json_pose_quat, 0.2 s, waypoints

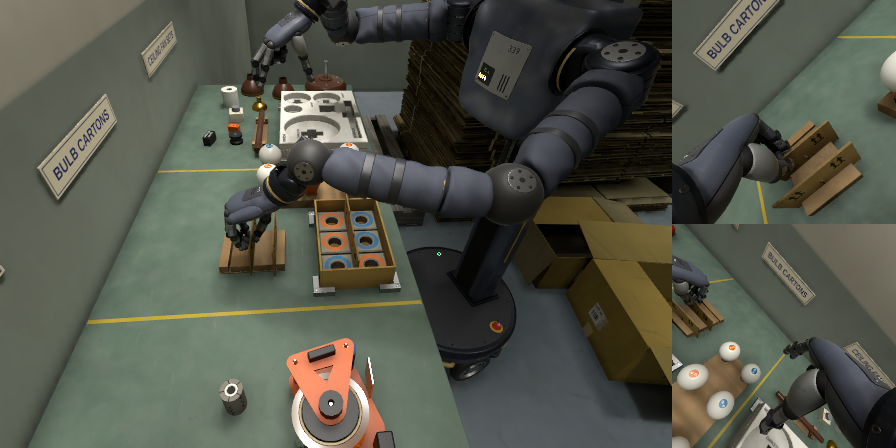R 581 -152 261, 0 0 -100, 100 0 0, 96, tips 15 -12 123, 23 106 124, 6 106 125, -10 41 66, -21 39 60. L 737 128 75, 8 -3 -100, -91 41 -9, 0, tips 15 -37 125, 21 -53 126, 4 -52 125, -13 -49 122, -28 -51 110. Camera 774 657 574, -28 -68 -67, -94 35 4
{"right": {"position": [0.581, -0.152, 0.261], "rotation": [0.000, -0.707, -0.707, 0.000], "gripper": 0.096, "thumb": [0.015, -0.012, 0.123], "index": [0.023, 0.106, 0.124], "middle": [0.006, 0.106, 0.125], "ring": [-0.010, 0.041, 0.066], "little": [-0.021, 0.039, 0.060]}, "left": {"position": [0.737, 0.128, 0.075], "rotation": [0.027, -0.544, 0.838, -0.035], "gripper": 0.000, "thumb": [0.015, -0.037, 0.125], "index": [0.021, -0.053, 0.126], "middle": [0.004, -0.052, 0.125], "ring": [-0.013, -0.049, 0.122], "little": [-0.028, -0.051, 0.110]}}

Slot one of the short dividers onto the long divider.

{"right": {"middle": [0.005, 0.106, 0.125]}, "left": {"position": [0.737, 0.128, 0.105], "thumb": [0.017, -0.057, 0.116], "index": [0.020, -0.041, 0.121], "middle": [0.005, -0.048, 0.122], "ring": [-0.012, -0.046, 0.121], "little": [-0.027, -0.049, 0.110]}}
